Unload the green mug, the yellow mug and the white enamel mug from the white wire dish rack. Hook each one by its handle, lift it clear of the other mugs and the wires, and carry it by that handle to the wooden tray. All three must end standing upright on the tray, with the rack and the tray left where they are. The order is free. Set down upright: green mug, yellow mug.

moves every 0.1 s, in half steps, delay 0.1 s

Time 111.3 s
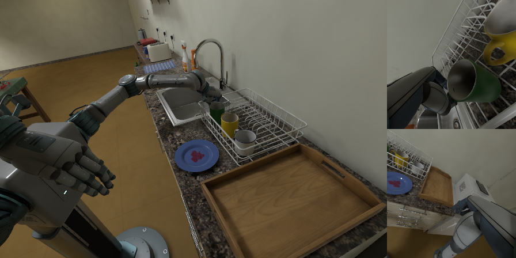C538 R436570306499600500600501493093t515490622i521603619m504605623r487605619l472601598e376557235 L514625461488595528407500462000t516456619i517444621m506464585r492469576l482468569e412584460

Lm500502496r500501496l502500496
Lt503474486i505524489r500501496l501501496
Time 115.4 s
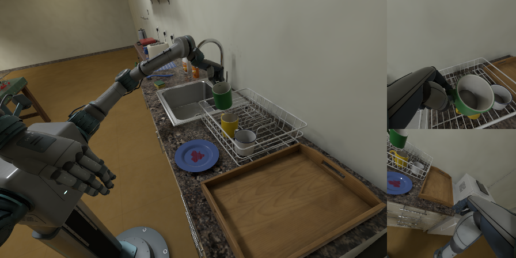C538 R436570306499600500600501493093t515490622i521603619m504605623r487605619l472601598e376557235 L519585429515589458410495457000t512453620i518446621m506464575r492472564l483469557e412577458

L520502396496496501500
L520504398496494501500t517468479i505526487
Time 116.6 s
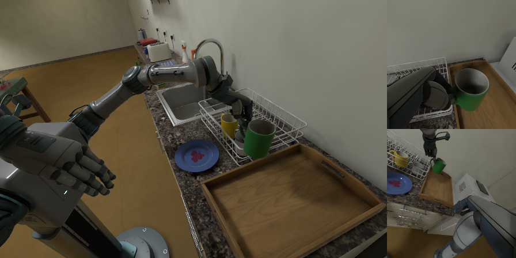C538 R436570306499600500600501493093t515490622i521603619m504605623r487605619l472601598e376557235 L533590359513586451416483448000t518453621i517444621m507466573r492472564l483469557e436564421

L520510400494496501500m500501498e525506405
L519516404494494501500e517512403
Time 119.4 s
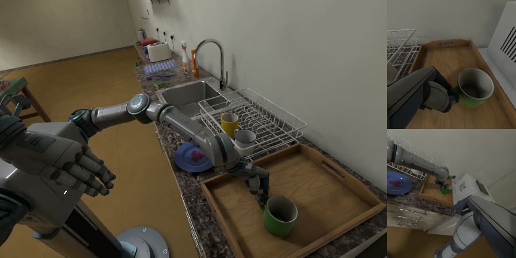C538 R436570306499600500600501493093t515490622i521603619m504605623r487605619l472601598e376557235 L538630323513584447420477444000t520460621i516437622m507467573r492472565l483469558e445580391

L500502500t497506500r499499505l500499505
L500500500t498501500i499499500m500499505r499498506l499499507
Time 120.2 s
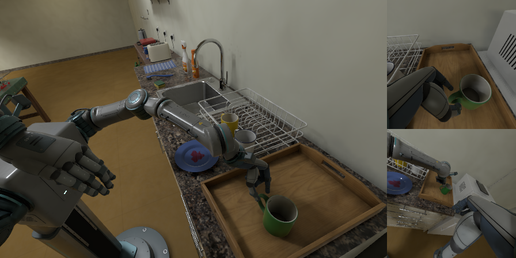C538 R436570306499600500600501493093t515490622i521603619m504605623r487605619l472601598e376557235 L538620325513584447420477444016t515477622i515428623m507464587r491469578l482468569e444575393

L492422541506502501500e490468525
L489440555510504502500e489472535
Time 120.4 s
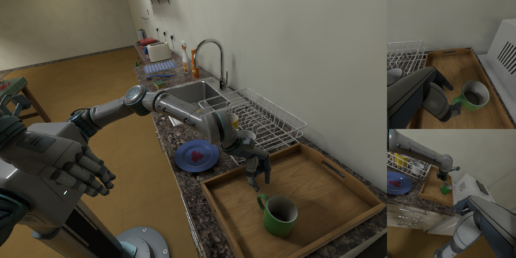C538 R436570306499600500600501493093t515490622i521603619m504605623r487605619l472601598e376557235 L537611327513584448420477444016t515477622i515428623m507464587r491469578l482468570e443572395

L489460573512506504500e488478549
L490480588516506504500e487484559
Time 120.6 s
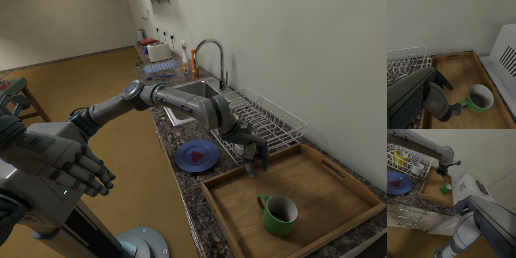C538 R436570306499600500600501493093t515490622i521603619m504605623r487605619l472601598e376557235 L535604333512586450420479444016t515477622i515428623m507464587r491469579l482468570e442569399

L489492595518508503500e488488563
L489500597518508503500e488494563
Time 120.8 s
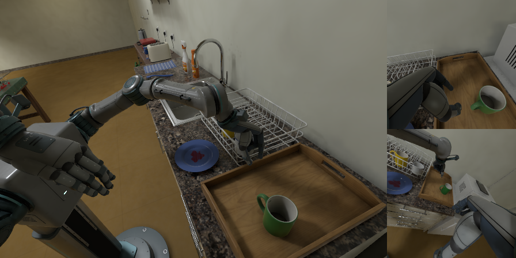C538 R436569306499600500600501493093t515490622i521603619m504605623r487605619l472601598e376557235 L534602343510589455419481445016t515477622i515428623m507464587r491469579l482468570e441567406

L489502599519508505500e485496560
L489504599519508505500e483498556
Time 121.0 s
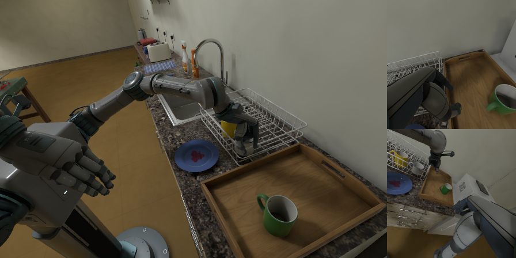C538 R436570306499600500600501493093t515490622i521603619m504605623r487605619l472601598e376557235 L533602354508592461417485446016t515477622i515428623m507464587r491469579l482468570e440566413

L489504597519508505500e480500553
L489504599519508505500e480504552
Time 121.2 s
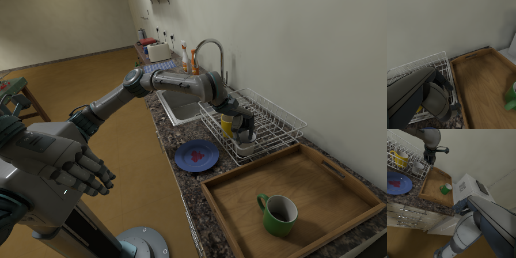C538 R436570306499600500600501493093t515490622i521603619m504605623r487605619l472601598e376557235 L532602365506594467415487448016t515477622i515428623m507464587r491469579l482468570e438566419

L489502597520508503500e478504549
L489502597520506503500e478506547
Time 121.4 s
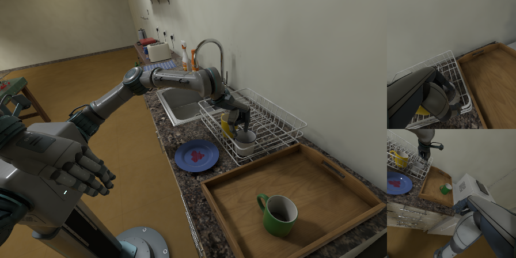C538 R436570306499600500600501493093t515490622i521603619m504605623r487605619l472601598e376557235 L531603376503597474414490450016t515477622i515428623m507464587r491469579l482468570e436566425

L487502595517506505500
L487504599517508505500
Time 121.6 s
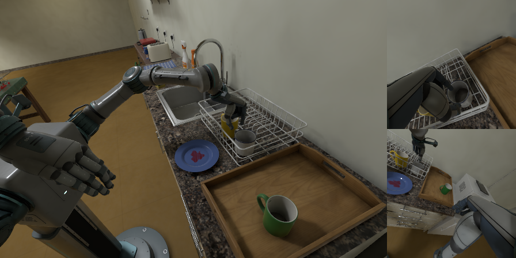C538 R436569306499600500600501493093t515490622i521603619m504605623r487605619l472601598e376557235 L530603387502598481413493452016t515477622i515428623m507464587r491469579l482468570e433567431

L489504597519508505500
L489502599519508505500e478514537
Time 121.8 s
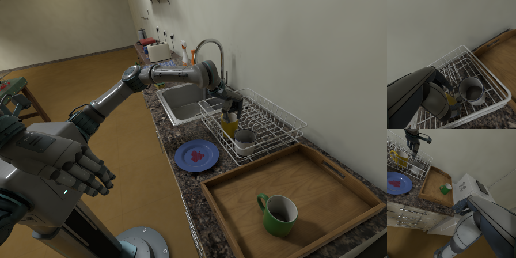C538 R436570306499600500600501493093t515490622i521603619m504605623r487605619l472601598e376557235 L528603398500599488411494454016t515477622i515428623m507464587r491469579l482468570e430567436

L487504593518508503500e478518539
L488504589518506503500e479514533
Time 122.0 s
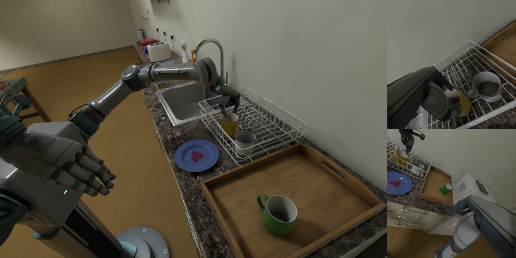C538 R436570306499600500600501493093t515490622i521603619m504605623r487605619l472601598e376557235 L527604410498600495410496457016t515477622i515428623m507464587r491469579l482468570e428569440

L490502579516506502500
L492502562512506504500
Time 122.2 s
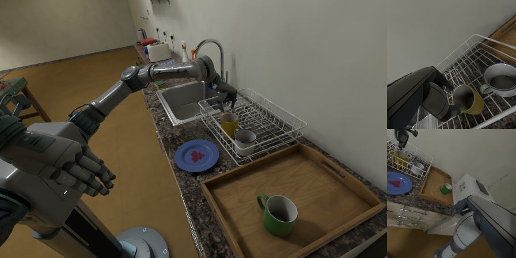C538 R436569306499600500600501493093t515490622i521603619m504605623r487605619l472601598e376557235 L526604418498600500409498458016t515477622i515428623m507464587r491469579l482468570e425570444

L495502544510504502500
L498502528
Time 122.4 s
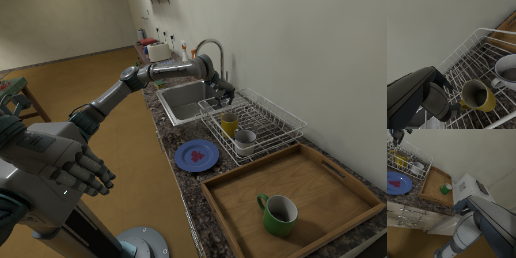C538 R436569307499600500600501493093t515490622i521603619m504605623r487605619l472601598e376557235 L525604428496600507408499461016t515477622i515428623m507464587r491469579l482468570e424571446

L498500514504500501500
hold
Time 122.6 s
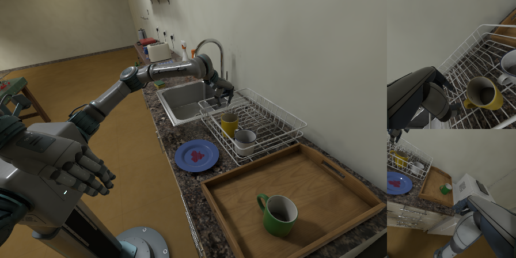C538 R436570306499600500600501493093t515490622i521603619m504605623r487605619l472601598e376557235 L525605430497600509408500462016t515477622i515428623m507464587r491469579l482468570e423571448

hold
hold
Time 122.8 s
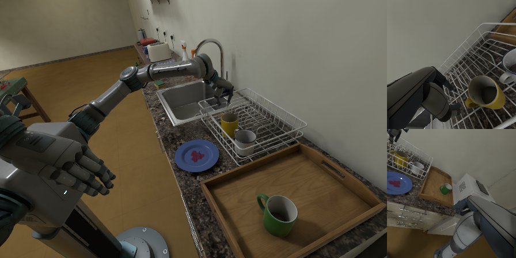C538 R436570306499600500600501493093t515490622i521603619m504605623r487605619l472601598e376557235 L525604432496599510408500462016t515477622i515428623m507464587r491469579l482468570e423571448

L500512500
L500524500
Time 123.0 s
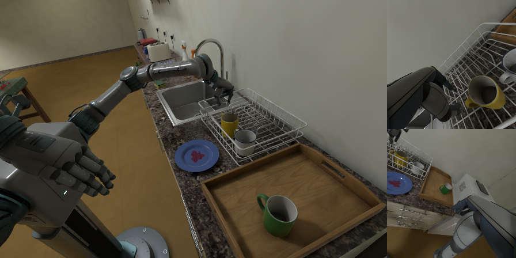C538 R436570306499600500600501493093t515490622i521603619m504605623r487605619l472601598e376557235 L525604432496599510408500462016t515477622i515428623m507464587r491469579l482468570e423571447

L500538502500502500500
L500546502t500493500i500503501
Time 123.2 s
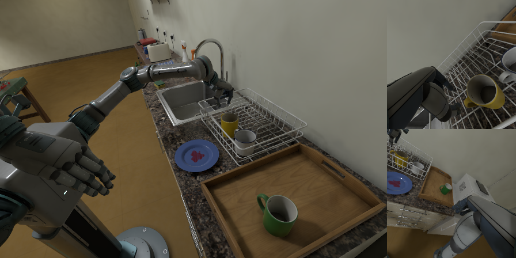C538 R436570306499600500600501493093t515490622i521603619m504605623r487605619l472601598e376557235 L525607432496599510408500462016t515477622i515428623m507464587r491469579l482468570e423572448

L500546500t500487500i501509500
L498546500t500487500i501510500e498520510
